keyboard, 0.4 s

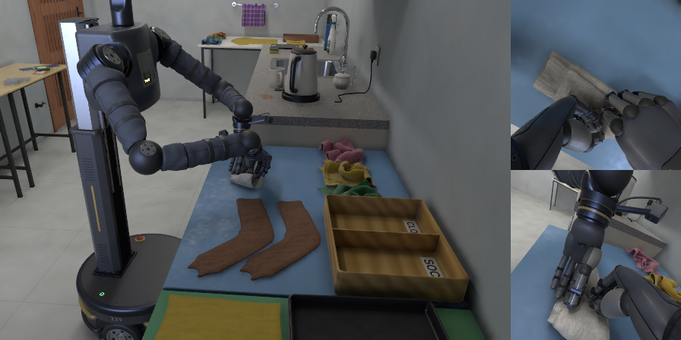R 0 641 1310, -13 97 22, 46 -13 88, 0, tips 14 42 125, 22 51 126, 4 52 126, -13 47 122, -28 50 110. L -44 634 1310, -25 52 -82, -26 -85 -46, 6, tips 15 -37 125, 21 -57 125, 5 -58 125, -13 -58 121, -28 -60 109. Base. Camera 670, 1 43 90, 100 -2 0

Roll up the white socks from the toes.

R> d1 r3 s1 z17 thumb -1 -23 5 index 1 16 2 middle 0 12 2 ring 0 11 0 little 0 10 0 L> index -1 0 1 middle -1 0 1
